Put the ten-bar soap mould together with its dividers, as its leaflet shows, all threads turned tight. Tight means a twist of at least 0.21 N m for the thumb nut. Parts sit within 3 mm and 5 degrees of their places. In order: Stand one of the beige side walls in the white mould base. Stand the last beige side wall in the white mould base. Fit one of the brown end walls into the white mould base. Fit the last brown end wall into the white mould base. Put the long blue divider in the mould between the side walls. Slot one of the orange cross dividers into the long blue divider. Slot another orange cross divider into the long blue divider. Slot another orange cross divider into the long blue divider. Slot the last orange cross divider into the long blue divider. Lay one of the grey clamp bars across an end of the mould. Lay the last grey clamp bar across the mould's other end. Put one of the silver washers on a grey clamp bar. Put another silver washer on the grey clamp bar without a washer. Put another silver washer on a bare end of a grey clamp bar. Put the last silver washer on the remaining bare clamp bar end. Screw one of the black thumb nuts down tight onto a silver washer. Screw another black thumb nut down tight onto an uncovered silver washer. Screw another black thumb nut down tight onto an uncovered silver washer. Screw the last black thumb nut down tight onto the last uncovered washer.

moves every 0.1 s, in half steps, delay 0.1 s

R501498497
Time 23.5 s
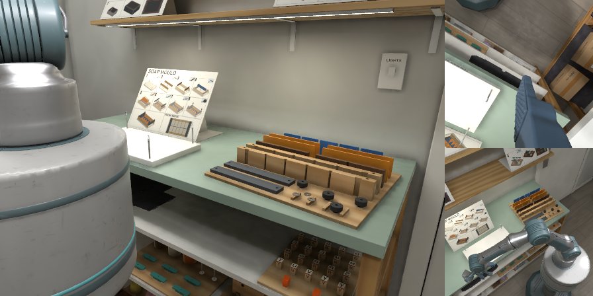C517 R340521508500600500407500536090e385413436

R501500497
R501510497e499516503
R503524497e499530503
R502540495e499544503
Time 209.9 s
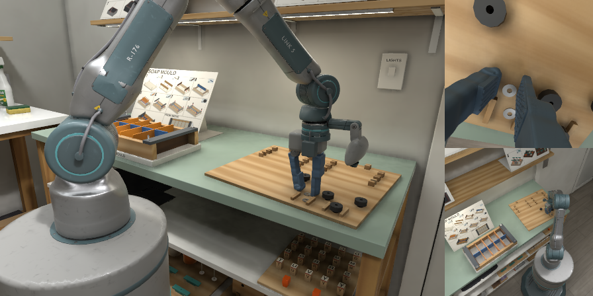C517 R558585430505600497581494442023e484459414

R471498518
R468498521
R468498521
R468498521
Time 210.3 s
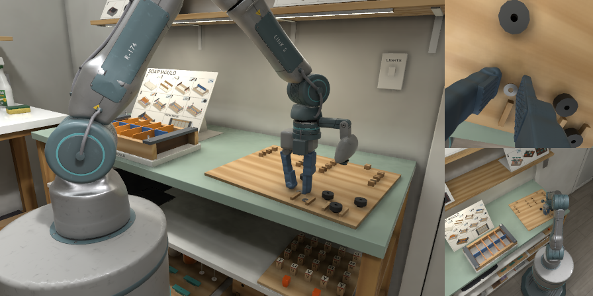C517 R552585434505600497581494442023e480457415

R468498521
R470498519
R468498521
R468498521
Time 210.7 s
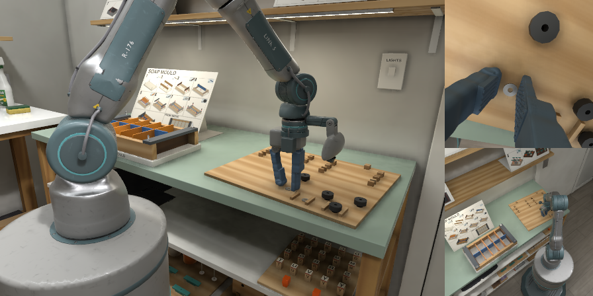C517 R547585438505600497581494442023e478456417

R468498518
R473498517
R478498514
R484498509
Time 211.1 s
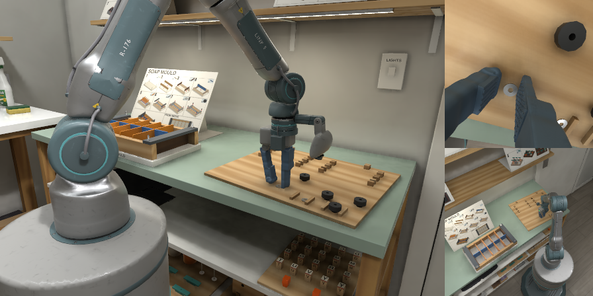C517 R541585442505600497581494442023e474455418

R492498503
hold
hold
R491498504
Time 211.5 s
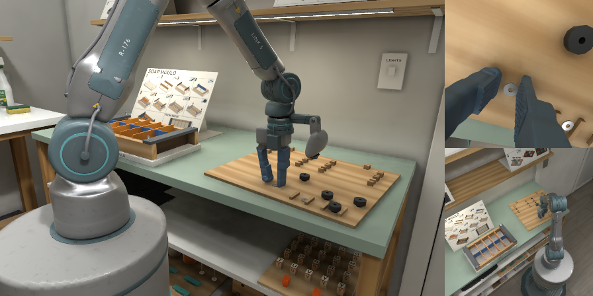C517 R539585443505600497581494442023e473454418

R483498510
R473498517
R470498519
R468498521
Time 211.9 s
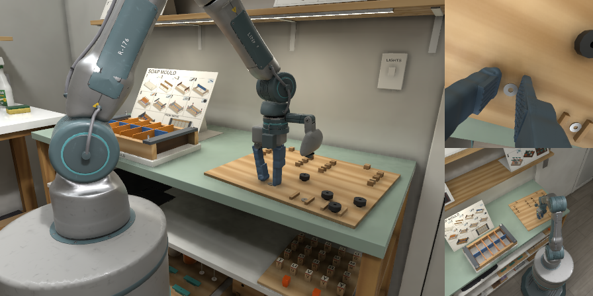C517 R536585446505600497581494442023e472454419

R468498521
R468498521
R468498521
R468498521
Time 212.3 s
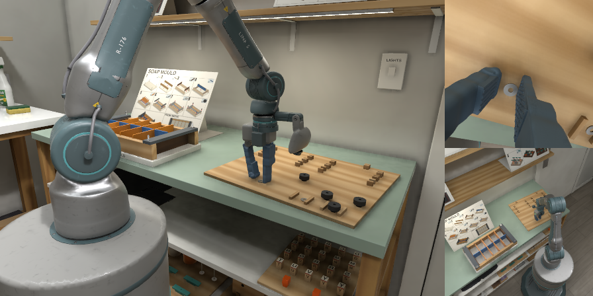C517 R529585451505600497581494442023e468453421

R467498519
R468498521
R468498521
R471498518
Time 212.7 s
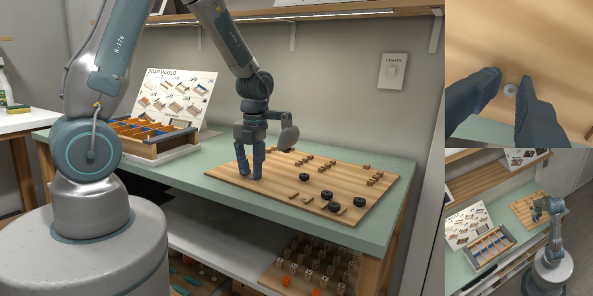C517 R523585455505600497581494442023e465452422

R478498514
R486498508
hold
hold
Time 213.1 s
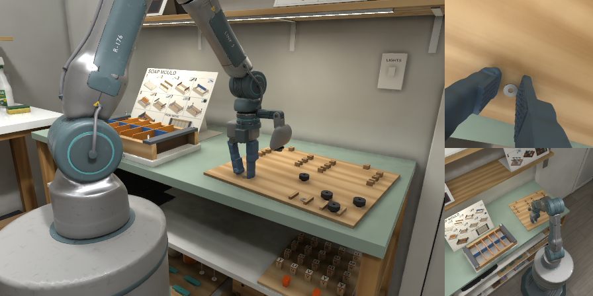C517 R520585457505600497581494442023e463451422

hold
R499484498
R500472497500496500500
R498472494500478500500
R497480492500458500500
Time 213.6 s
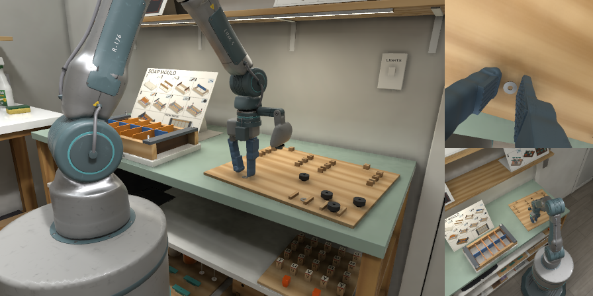C517 R520583457505600497582494443023e462450421

R496490493500456500500
R495496496500466500500
R497498497500482500500
R497498497
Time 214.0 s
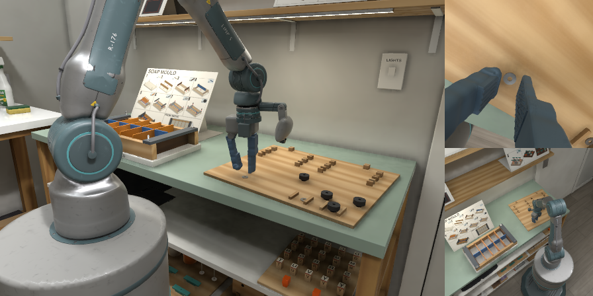C517 R520581456505600498595495468023e460449419

hold
hold
R497510499
R496524499
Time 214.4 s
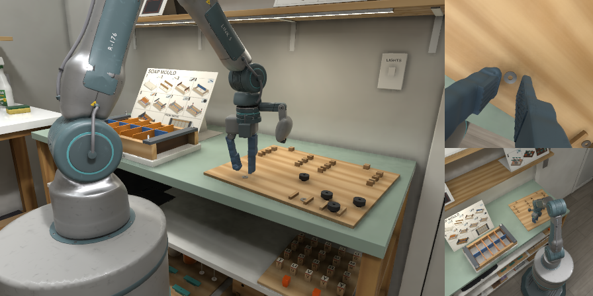C517 R520581455505600498595494469023e460450420

R496524499
R494512500
R488502502
R482498504
